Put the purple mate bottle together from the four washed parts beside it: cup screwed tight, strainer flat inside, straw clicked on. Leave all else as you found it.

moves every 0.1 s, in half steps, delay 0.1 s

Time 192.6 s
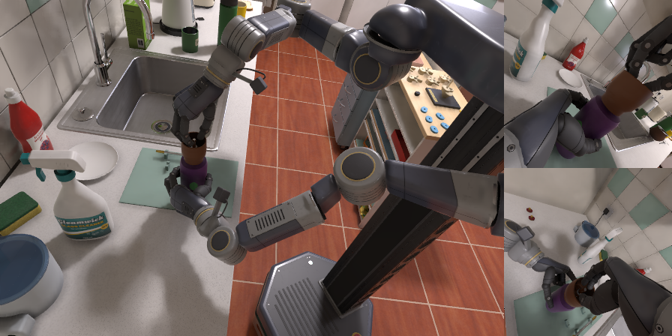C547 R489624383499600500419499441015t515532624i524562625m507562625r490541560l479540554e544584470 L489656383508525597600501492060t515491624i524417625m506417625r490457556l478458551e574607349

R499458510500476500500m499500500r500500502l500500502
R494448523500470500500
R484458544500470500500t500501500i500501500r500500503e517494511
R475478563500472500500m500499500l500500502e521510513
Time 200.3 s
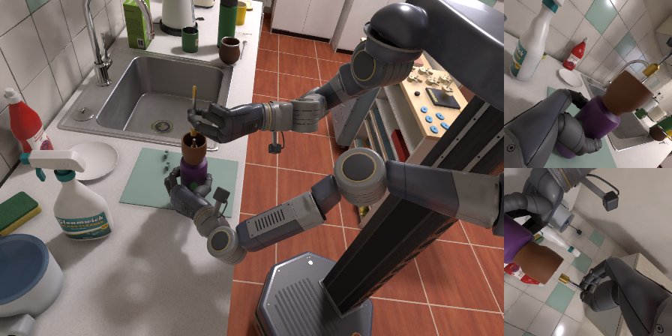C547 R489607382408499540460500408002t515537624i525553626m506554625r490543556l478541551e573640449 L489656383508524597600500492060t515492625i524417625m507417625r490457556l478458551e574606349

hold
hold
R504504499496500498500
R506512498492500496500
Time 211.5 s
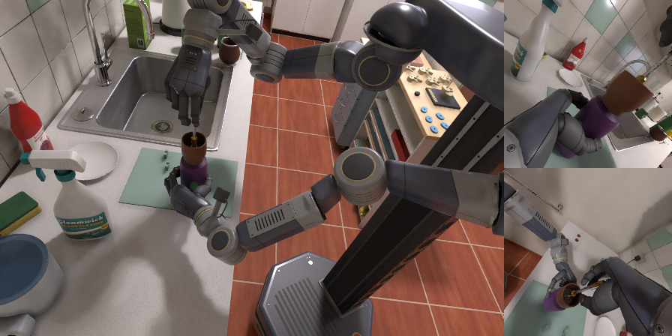C547 R489609384499600500478500402027t515526624i525567626m506568625r490540565l479539559e533609449 L489656383508525597600500492060t515492624i525417625m506417625r490457556l478458551e574606349

Ri499504499l500500501
hold
hold
hold
R503484498 Lt501475497i499512499m499511499
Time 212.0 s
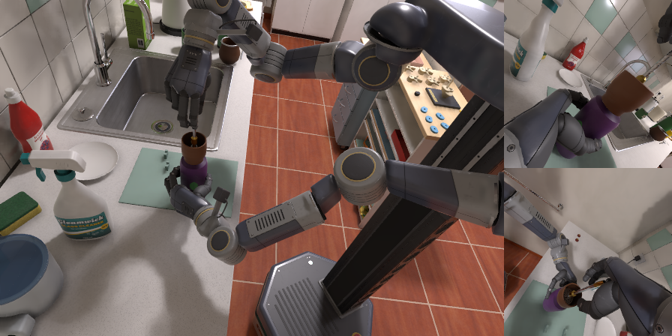C547 R489609384499600500478500402033t515523624i524571625m506571625r490540566l479539560e533609449 L488656383508525597600500492060t515492624i525417625m506417625r490457556l478458551e574606349

R503466498 Lt500492500i500504500m500504500
R503454498e486458507 Lt500501500i500499500m500499500
R504448499e487444516 Lt500502500i500498500m500498500
R506444501e487450509 L503498498t500503500i500497500m500497500
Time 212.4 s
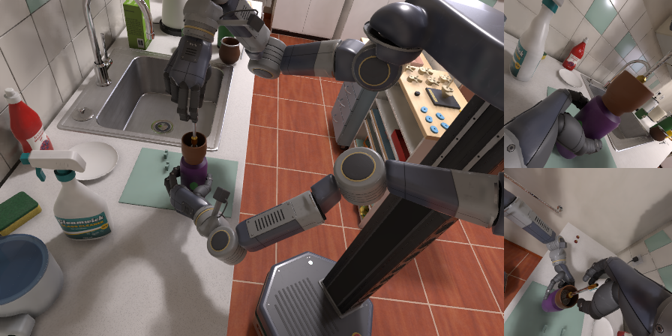C547 R489603384500600501478500402033t515523624i524571625m506571625r490540566l479539560e531604450 L488656383508525597600501492063t515493625i525416625m507416626r490457556l478458551e574606349

R509444499e487458502 L504496495t500503500i500496500m500496500
R524446496e494448513 L502494482t500510500i500489500m500489500r500502504l501502503
R541452497e505452526 L500490464t500510500i499489500m500489500r500501503l500501503
R560466496e517460532 L498482451t500506500r500502506l500502505
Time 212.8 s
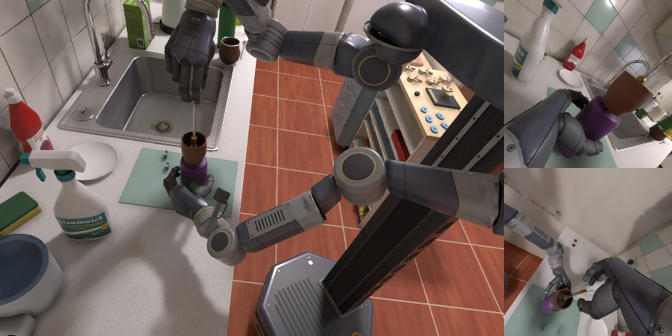C547 R492590384499600501478501402033t515523624i524571625m506571625r490540566l479539560e529590454 L488656380508525597600501492080t515501625i525406626m507406626r490458558l478459553e573606348

R573482494e523478530 L499474441r500500504l500501503
R579490493e520492523 L500462435r500500504
R578492494 L498454432r500500502l501500502
R568494493 L496454440500500500500r500500502
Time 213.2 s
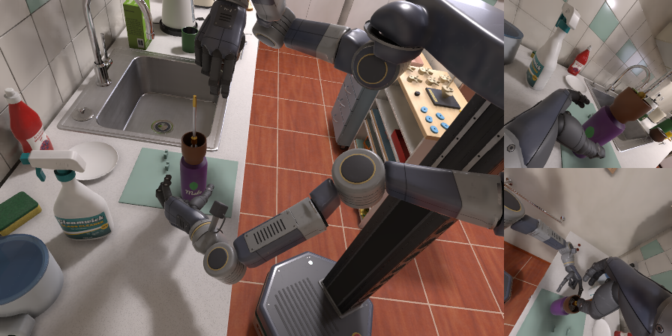C547 R505586383499600501478500402033t515523624i524571625m506571625r490540566l479539560e533587459 L487651369507525597600501492088t515505625i524402625m507402626r490459563l478460556e571604345

R553494496 L498460453r500500502
R532496498 L502476474l500500502
L503490491r500501501
Lr500501501
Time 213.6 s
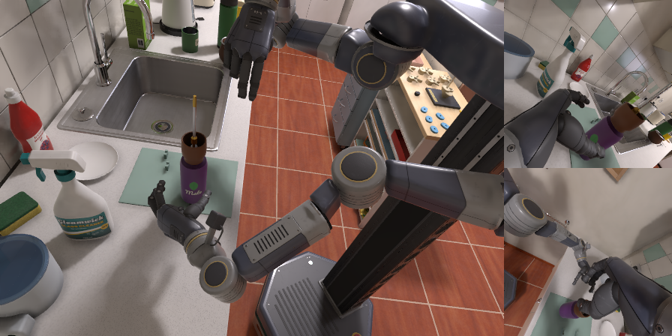C547 R516585382499600500478500402033t515523624i524571625m506571625r490540566l479539560e535587461 L487643359507525597600500492088t515505625i524402625m507402626r490459565l479461559e568600342

hold
hold
hold
hold
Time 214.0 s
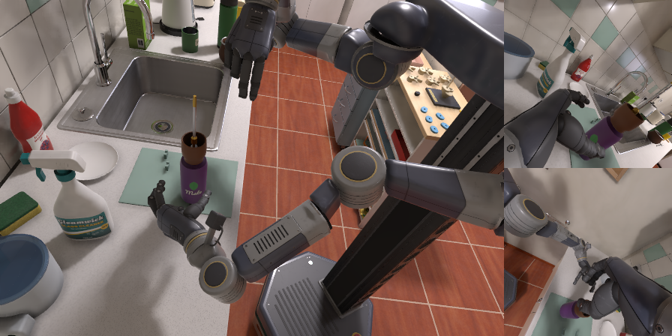C547 R516585382499600500478500402033t515523624i524571625m506571625r490540566l479539560e535587461 L486643359507525597600500492088t515505625i524402625m507402626r490460566l478461560e568600342

hold
hold
hold
hold
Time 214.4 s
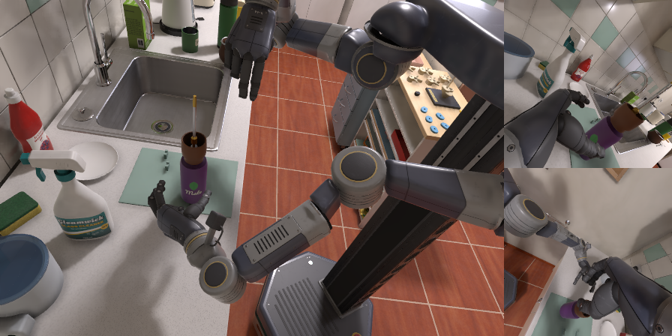C547 R516585382500600500478500402033t515523624i524571625m506571625r490540566l479539560e535587461 L487643359507525597600500492088t515505625i524402625m507402626r490460566l478461560e568600342

hold
hold
hold
hold
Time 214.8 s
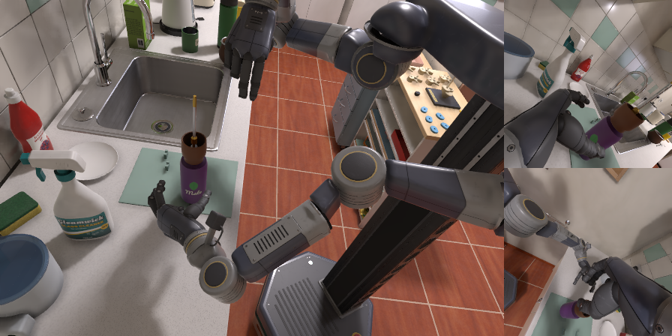C547 R516585382500600500478500402033t515523624i524571625m506571625r490540566l479539560e535587461 L487643359507525597600500492088t515505625i524402625m507402626r490460566l478461560e568600342

done
